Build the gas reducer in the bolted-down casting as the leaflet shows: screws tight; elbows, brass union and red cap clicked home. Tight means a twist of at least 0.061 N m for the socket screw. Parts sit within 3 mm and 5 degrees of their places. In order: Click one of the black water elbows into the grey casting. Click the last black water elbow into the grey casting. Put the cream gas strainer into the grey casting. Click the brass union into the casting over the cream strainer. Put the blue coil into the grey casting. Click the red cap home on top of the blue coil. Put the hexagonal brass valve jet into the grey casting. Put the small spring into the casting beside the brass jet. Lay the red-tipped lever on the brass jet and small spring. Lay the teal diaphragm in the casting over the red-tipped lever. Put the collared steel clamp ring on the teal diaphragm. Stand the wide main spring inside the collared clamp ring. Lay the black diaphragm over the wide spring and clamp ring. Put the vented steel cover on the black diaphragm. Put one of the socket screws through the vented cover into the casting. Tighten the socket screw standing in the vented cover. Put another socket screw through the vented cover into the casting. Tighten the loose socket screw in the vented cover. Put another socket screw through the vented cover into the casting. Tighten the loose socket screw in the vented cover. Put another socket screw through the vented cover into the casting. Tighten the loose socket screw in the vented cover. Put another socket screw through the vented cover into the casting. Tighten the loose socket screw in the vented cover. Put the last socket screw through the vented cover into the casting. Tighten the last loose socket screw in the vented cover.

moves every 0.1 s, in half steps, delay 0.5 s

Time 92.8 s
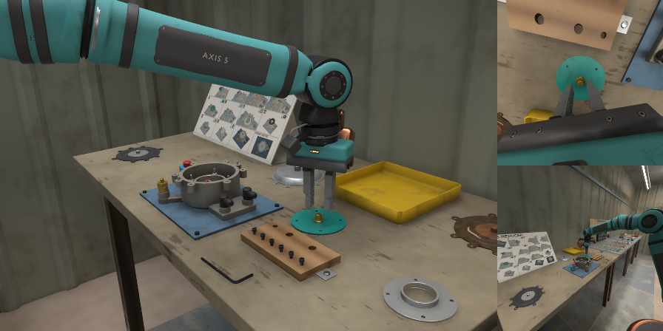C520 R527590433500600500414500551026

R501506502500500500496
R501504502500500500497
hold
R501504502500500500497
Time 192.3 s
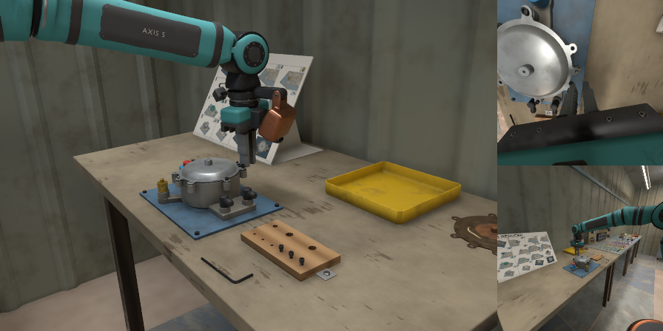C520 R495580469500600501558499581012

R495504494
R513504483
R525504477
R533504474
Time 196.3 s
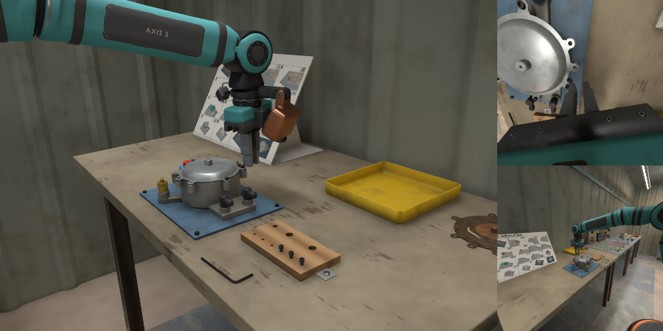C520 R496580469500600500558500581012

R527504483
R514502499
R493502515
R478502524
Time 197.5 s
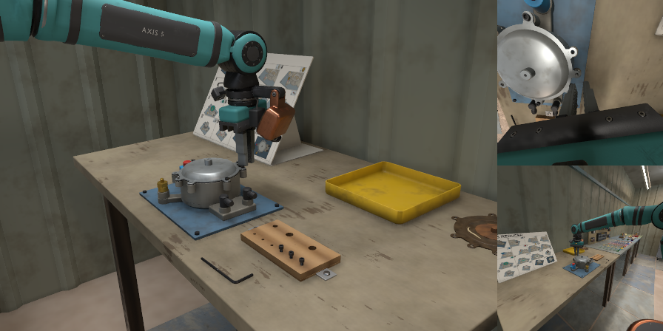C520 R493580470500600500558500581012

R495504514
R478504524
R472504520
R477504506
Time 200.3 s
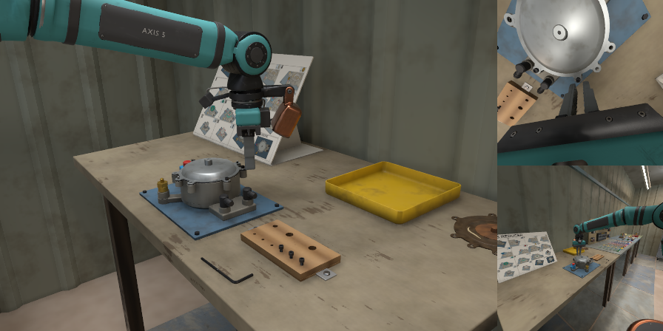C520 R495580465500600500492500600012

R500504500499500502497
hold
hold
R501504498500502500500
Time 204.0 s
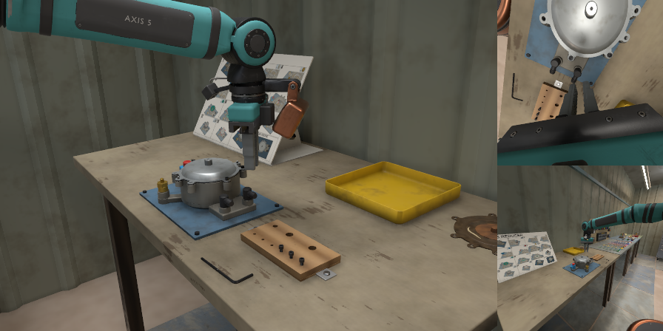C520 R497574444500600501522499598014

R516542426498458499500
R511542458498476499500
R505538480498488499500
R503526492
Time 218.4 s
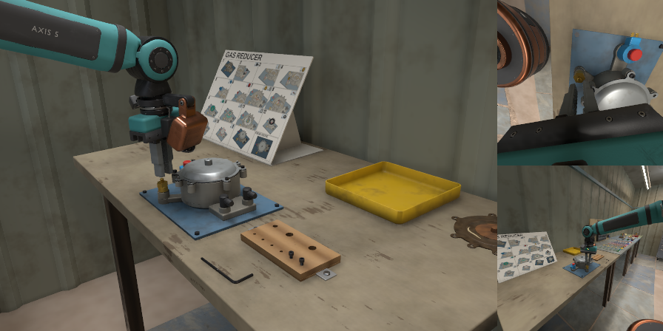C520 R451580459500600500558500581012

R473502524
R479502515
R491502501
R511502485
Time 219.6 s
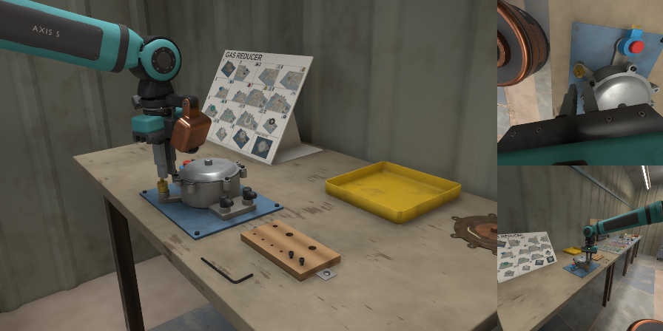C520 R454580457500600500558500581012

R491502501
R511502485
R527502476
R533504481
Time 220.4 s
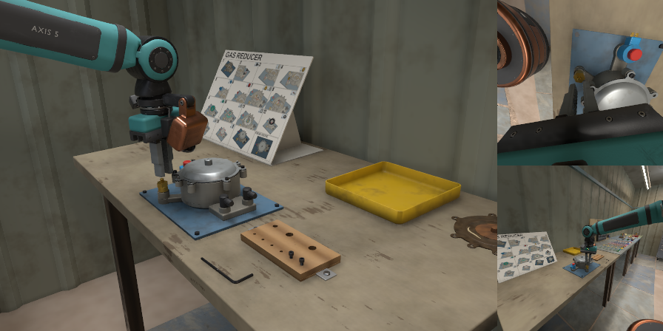C520 R451580459500600500558500581012

R471502525
R479502515
R490502503
R509502486
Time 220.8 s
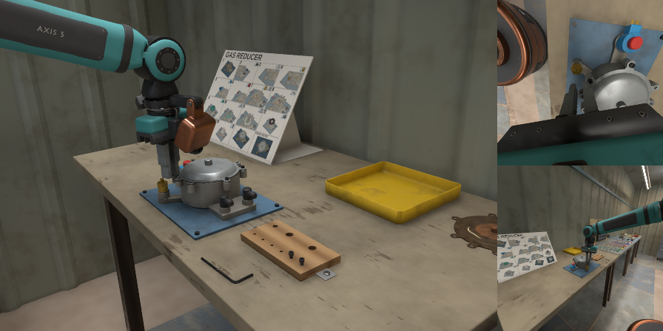C520 R455580457500600500558500581012

R527504476
R533504481
R528504495
R509504509
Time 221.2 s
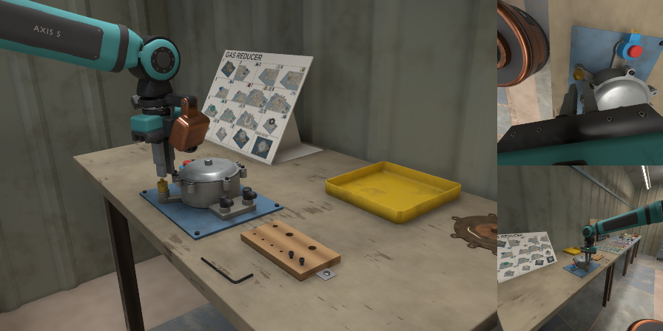C520 R452580459500600499558501581012

R493502515
R490502514
hold
hold
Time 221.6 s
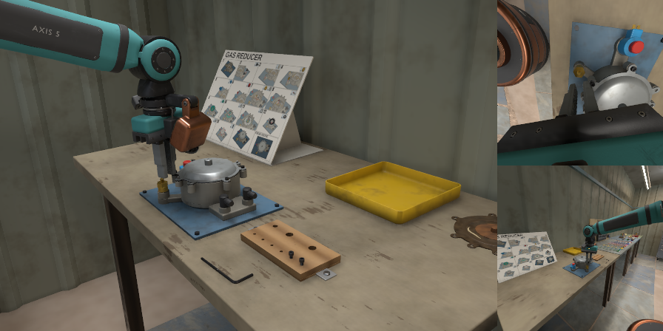C520 R454580457500600500558500581012

hold
hold
R488502511
R478502514503496500500
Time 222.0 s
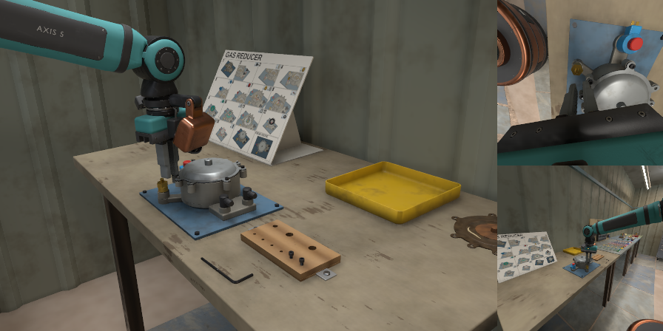C520 R454580457500600499558501581012

R478502521503484500500
R486504522501466502500
R500504522501444502500
R508504516501428502500
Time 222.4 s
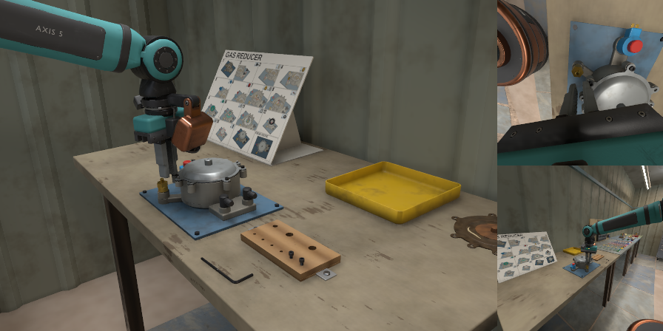C520 R454580458500600499559501581012

R512502510500416500500
R512502502500412500500
R514504498500414500500
R517504495500420500500
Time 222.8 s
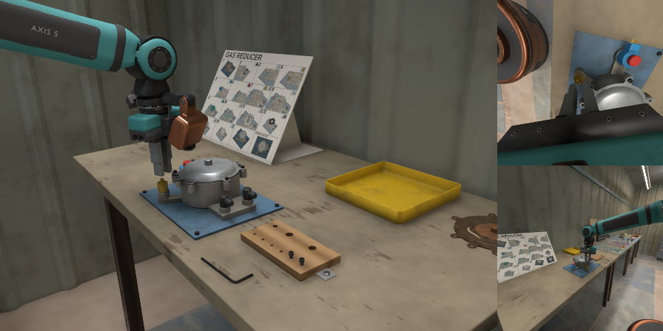C520 R450580461500600500550500586012

R520504495500436500500
R518504497500454500500
R514504498500472500500
R510504500500486500495
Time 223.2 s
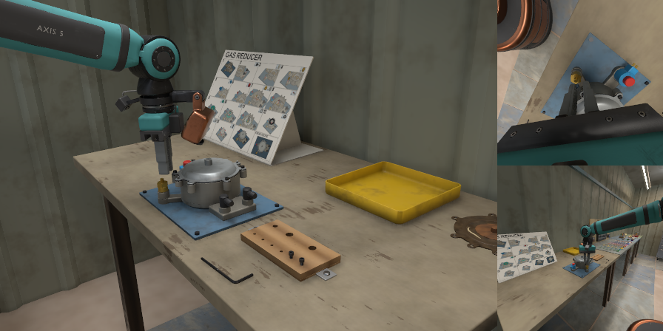C520 R452580462500600500509500600012

hold
R504502499502500501497
hold
R504502499500504500500
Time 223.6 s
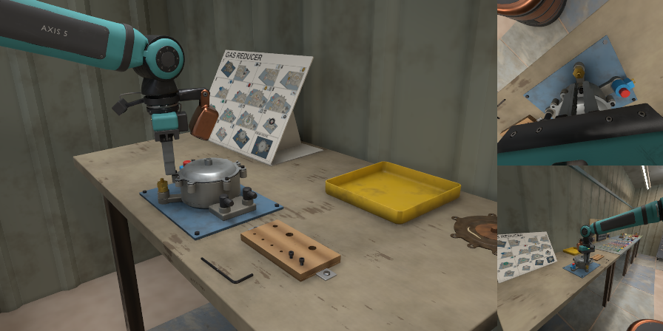C520 R454580462500600500475500597012

R504502501500512500500
R504502501500526500500
R503502503500544500500
R503502503500560500500
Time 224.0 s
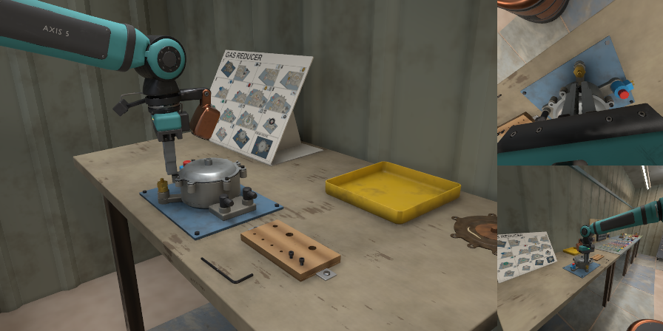C520 R454580462500600500471500596007

R504502503500572500500
R504502502500578500500
R504504504500580500497
R504504504500580500500
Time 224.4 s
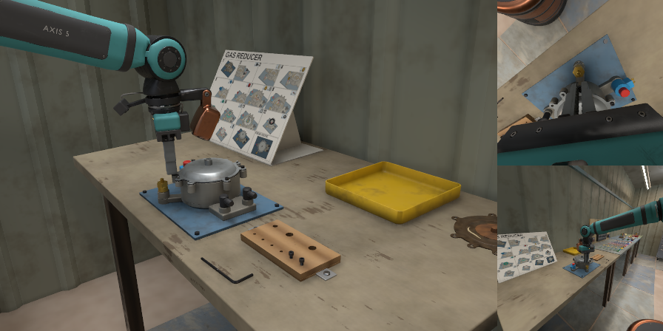C520 R455580462500600500478500598007

R505504503498576500500
R505504503498568501500
R504504500498548501500
hold
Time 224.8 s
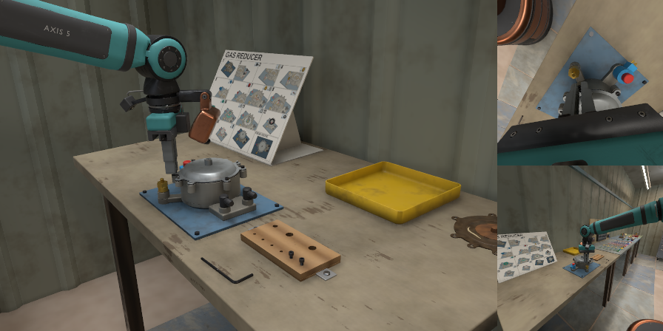C520 R455580463500600500515500599006

hold
hold
hold
hold
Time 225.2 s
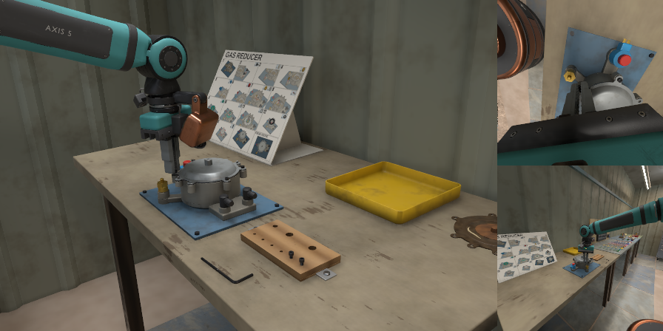C520 R455580463500600500552500586006

R502504499500500500507
hold
R503504500
hold
R506492498500498500500
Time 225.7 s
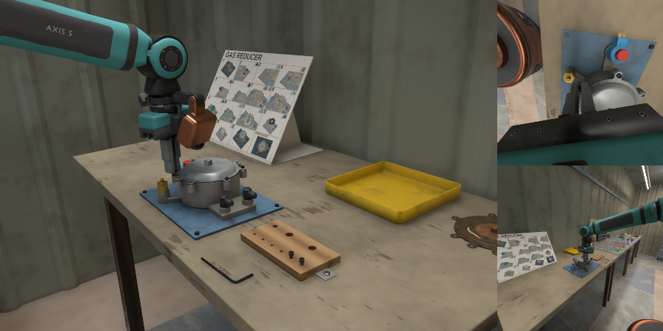C520 R455580463500600500558500581006

R510472493500496500500
R524456475500486500500
R546454451500474500500
R571466423500460500500
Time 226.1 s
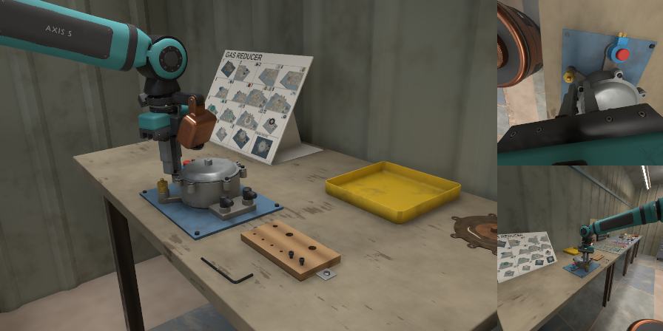C520 R455580463500600500558500581013

R591482400500446500500
R603500385500438500500
R609516379500434500500
R612526376500434500500
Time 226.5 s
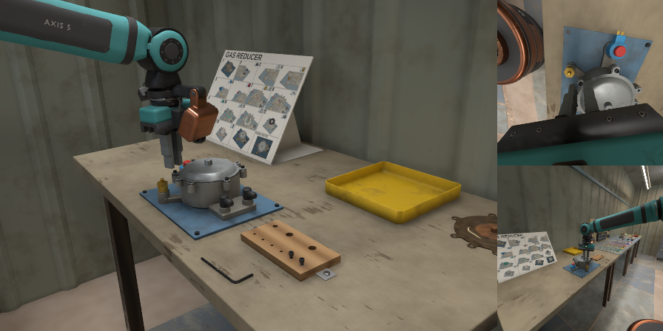C520 R457576461500600500555500583013

R611534375498434501500
R612540375498432500500
R612542374498432498500
R611542375500432498500
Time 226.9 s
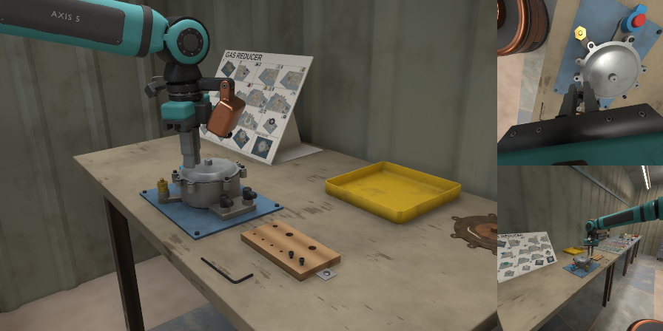C520 R470572446500600500530500595013

R611542376500434498500
R604540382500438500500
R595536394498444499500
R578532414498454499500
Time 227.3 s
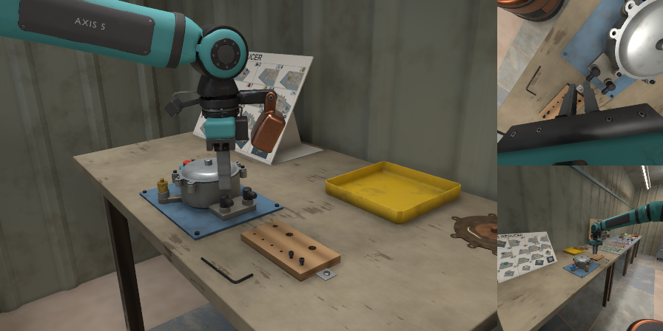C520 R487577427499600500495500600013

R556530438498466499500
R535528462498478499500
R519526481
R509520494
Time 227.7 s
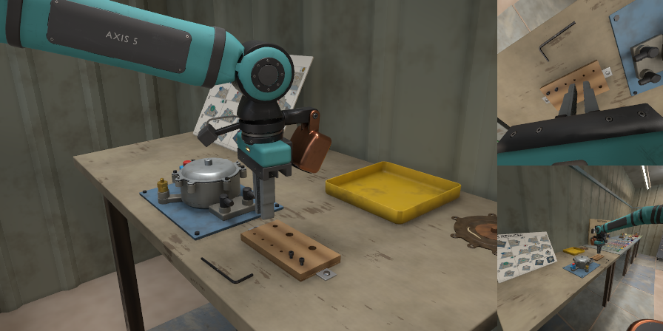C520 R503583408500600501461499592013

hold
hold
hold
hold
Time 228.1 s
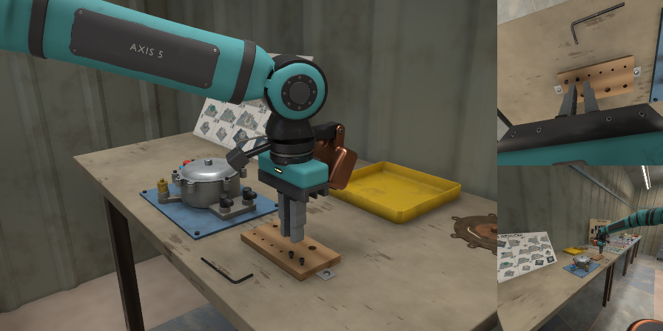C520 R512587398500600500444500583013

hold
hold
hold
hold
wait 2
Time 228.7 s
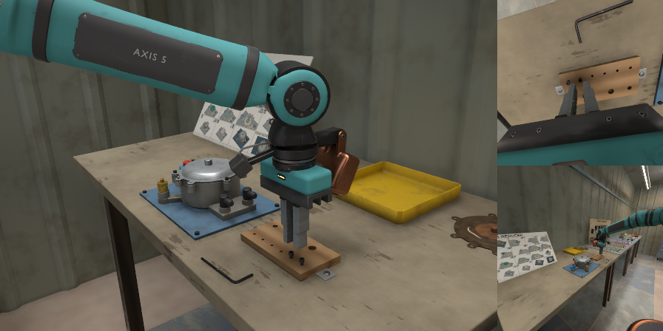C520 R512588398500600500443500582013

hold
R501502503
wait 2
R499516502
R498528503
R498534503
R499528502
R501518503
R502510501500500500495
hold
R502504501500500500497
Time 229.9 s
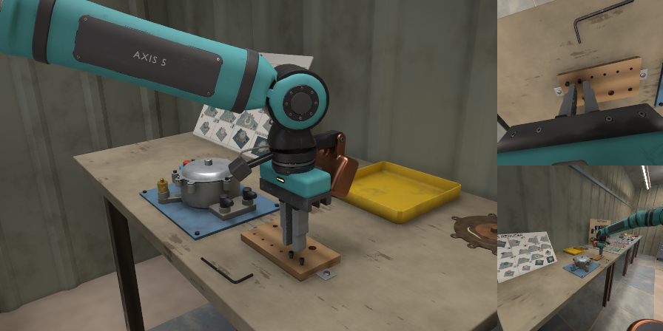C520 R512590398500600500443500582013

hold
R502500501
R502484501
R498466506500498500500
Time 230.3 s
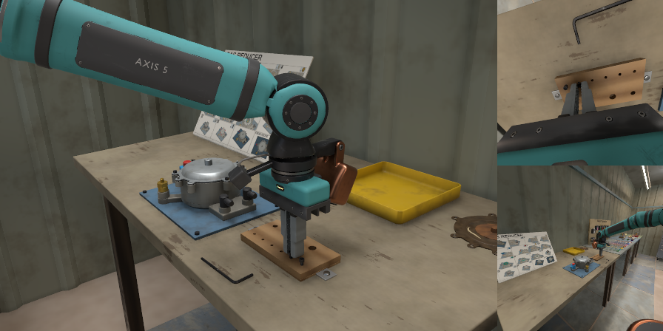C520 R512593398500600500443500582007

R491456523500490500500
R483458549500480500500
R469462586500464500500
R459466619500452500500
R448466646500440500500
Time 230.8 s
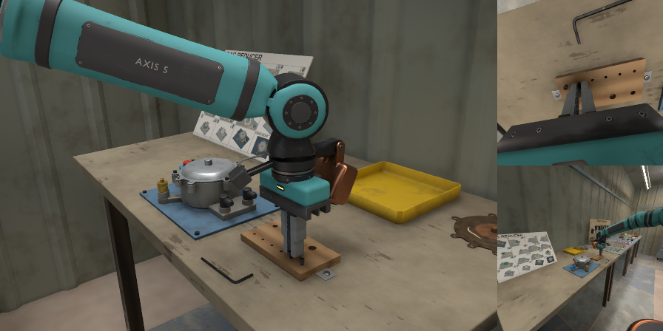C520 R512592398500600500443500582006

R443466658501434501500
R441464664501432501500
R440464666501430502500
R439464667501430502500
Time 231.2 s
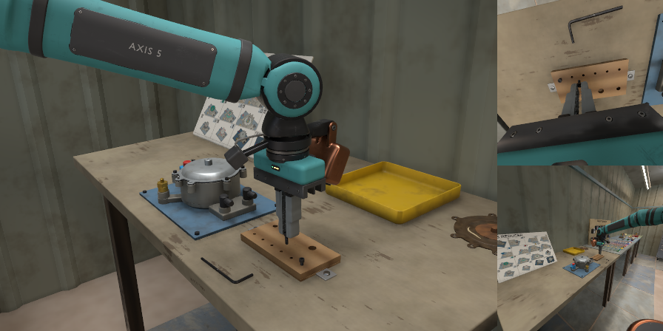C520 R510586404500600500437500577006

R439464669501430502500
R441468669501430502500
R441474666502430501500
R443486659502432500500
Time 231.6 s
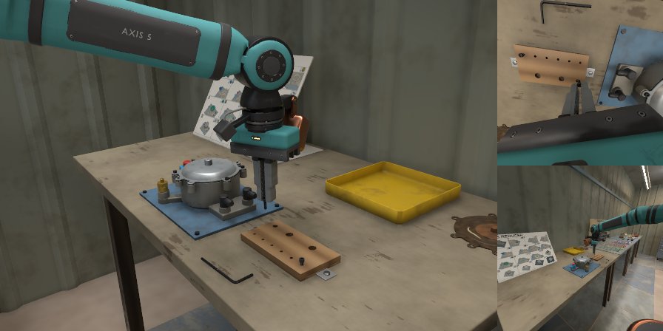C520 R502580426500600500415500553006

R448498645502438500500
R459512616502452500500
R472524586502466502500
R484528550502480502500
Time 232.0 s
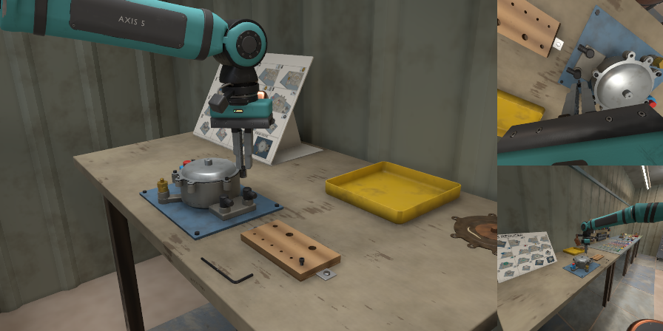C520 R492574452500600499402500518006

R493526525
hold
hold
hold
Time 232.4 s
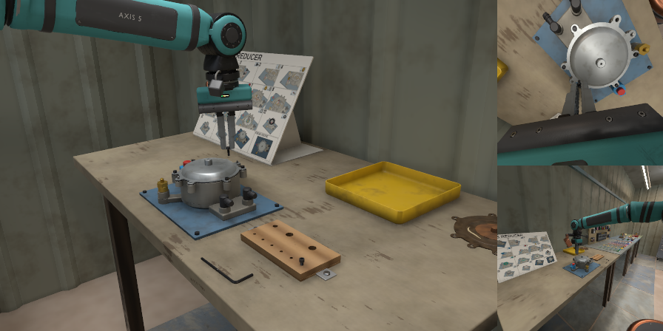C520 R484572473501600500401501487006

hold
hold
hold
hold
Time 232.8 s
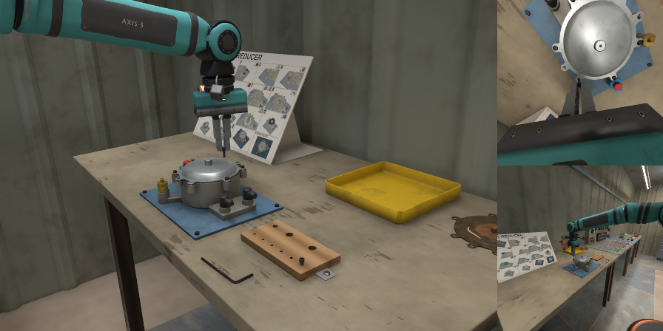C520 R481575481500600500403500475006

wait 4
R504504499
hold
hold
R504508499501500504500
R504510499500500508500
R506512500
R504514499500500506500
R502514499
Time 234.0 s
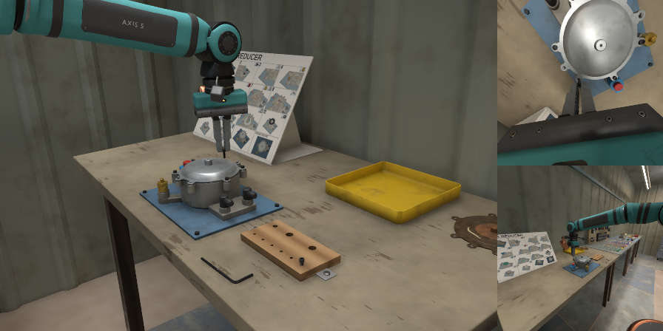C520 R481576481500600500403500475006

R502514499
hold
hold
hold
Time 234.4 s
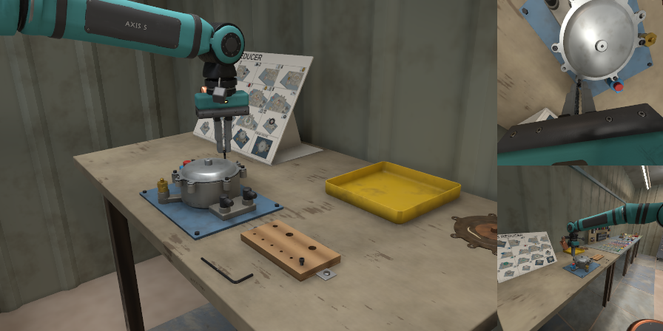C520 R481576481497600500403497475006

hold
R502512500
R502518500500502500500
R504518501500518500500
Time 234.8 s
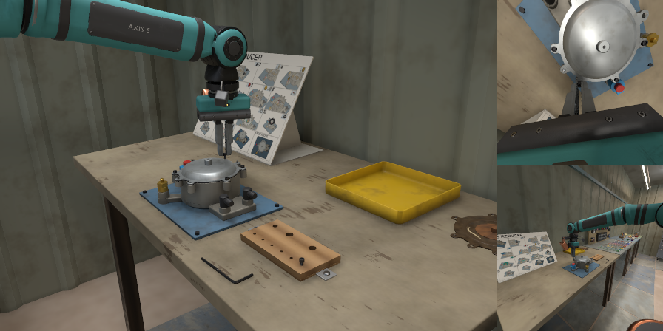C520 R481578481496600501403496475006

R504512501500538500500
R506508499500568500500
R508508499500590500500
R510508499500608500500
R510508498500618500500
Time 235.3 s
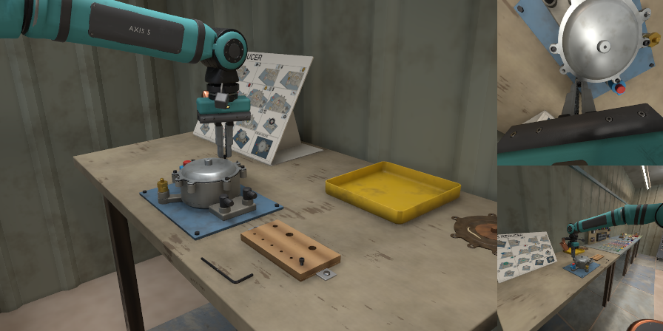C520 R481579481496600501403496476006

R510508498500624500500
R509506497500624500500
R509506495500616500500
R508506497500602500506
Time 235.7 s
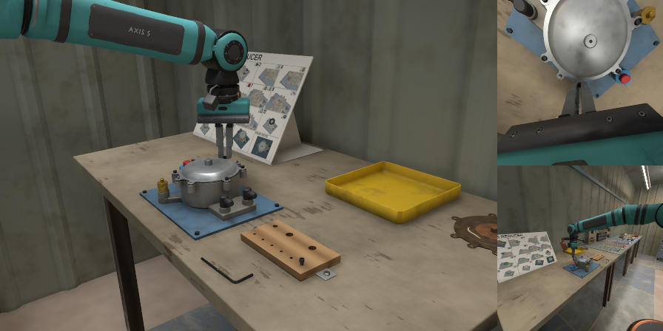C520 R482580481496600502401496510006

R507506495500572500500
hold
R504504497
R504504500498506499500
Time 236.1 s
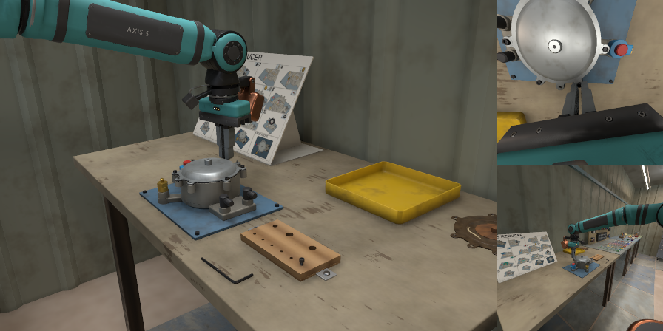C520 R483580481498600504427496568006

R513504506494502499500
R519504511491500500500
R517504521491500500500
R506506529
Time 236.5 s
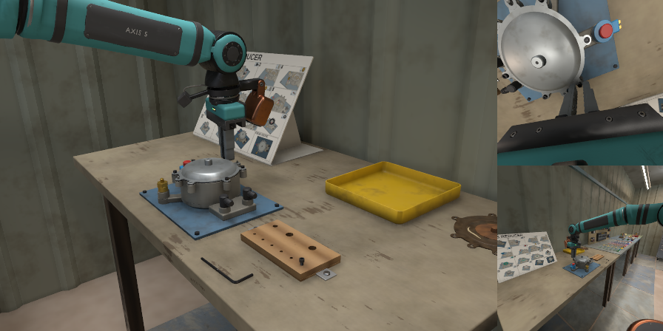C520 R483580480500600505457496590012

R490504531
R475504526
R463504509
R459504494
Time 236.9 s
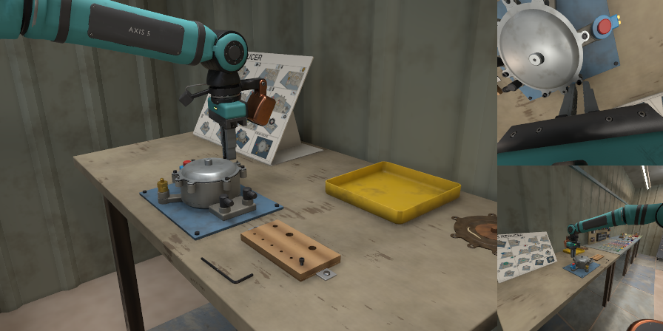C520 R485580481500600502459498591012

R468502483
R482502481
R505504489
R522504501
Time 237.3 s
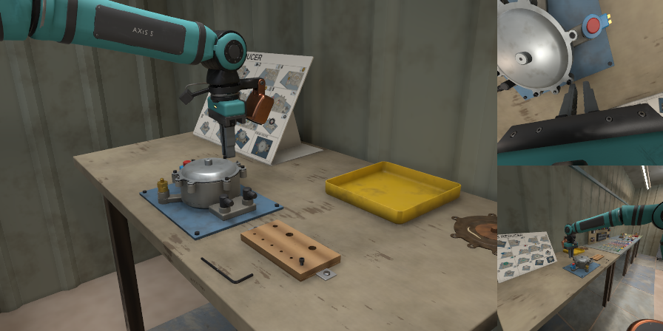C520 R483580485500600500459500591012

R534504507
R538504513
R529504513
R509504509
